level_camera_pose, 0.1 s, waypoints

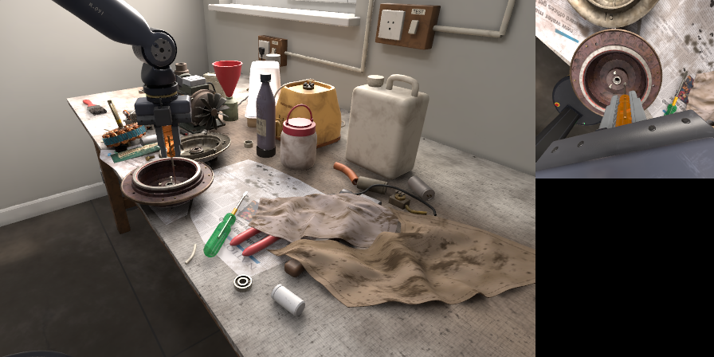R -222 334 717, 0 100 0, 99 0 17, 19. Base. Camera 461, 0 49 87, 100 0 0
R445583429500600500599500517019 B500500500

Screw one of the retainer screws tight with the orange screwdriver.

R445584429500600500584500446000 B499500500
